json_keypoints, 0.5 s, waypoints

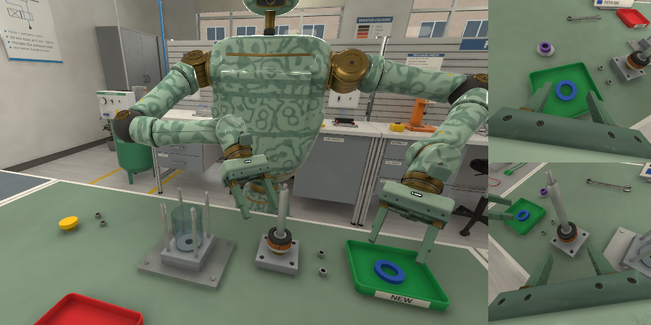R 441 53 78, 54 51 -68, 70 -71 2, 66. L 462 319 54, 64 -39 -67, -51 -86 1, 67. Base. Camera 858 111 351, -91 -21 -37, -24 97 2
{"right": {"points": [376.4, -7.5, 158.9, 410.4, 84.1, 77.0, 470.8, 22.7, 78.6]}, "left": {"points": [385.1, 365.4, 133.5, 439.6, 281.5, 54.2, 483.8, 356.5, 53.0]}, "base": [0.0, 0.0, 0.000]}

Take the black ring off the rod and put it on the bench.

{"right": {"points": [413.2, 26.5, 152.2, 447.3, 118.0, 70.3, 507.6, 56.6, 72.0]}, "left": {"points": [405.1, 359.1, 103.7, 459.7, 275.2, 24.4, 503.9, 350.2, 23.3]}, "base": [0.1, 0.0, 0.000]}
